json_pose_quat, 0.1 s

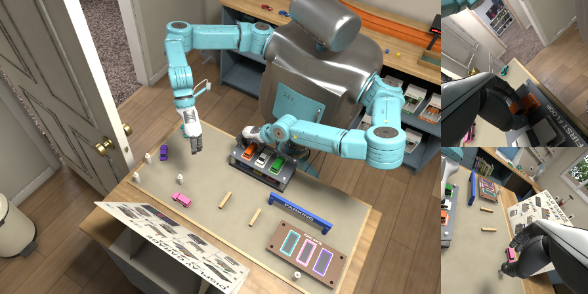R 542 -169 1051, 0 0 -100, 62 78 0, 34, tips 15 22 124, 21 71 125, 4 72 125. L 377 -47 956, 1 0 -100, -9 100 0, 35, tips 14 -22 125, 21 -72 125, 4 -72 126. Base. Camera 1009 279 1910, -48 -35 -81, -62 79 2
{"right": {"position": [0.542, -0.169, 1.051], "rotation": [0.002, -0.329, -0.944, 0.000], "gripper": 0.034, "thumb": [0.015, 0.022, 0.124], "index": [0.021, 0.071, 0.125], "middle": [0.004, 0.072, 0.125]}, "left": {"position": [0.377, -0.047, 0.956], "rotation": [0.003, -0.047, 0.999, 0.000], "gripper": 0.035, "thumb": [0.014, -0.022, 0.125], "index": [0.021, -0.072, 0.125], "middle": [0.004, -0.072, 0.126]}, "base": [0.000, 0.000, 0.000]}

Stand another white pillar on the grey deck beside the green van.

{"left": {"position": [0.377, -0.047, 0.970], "thumb": [0.015, -0.022, 0.125], "middle": [0.004, -0.072, 0.125]}}
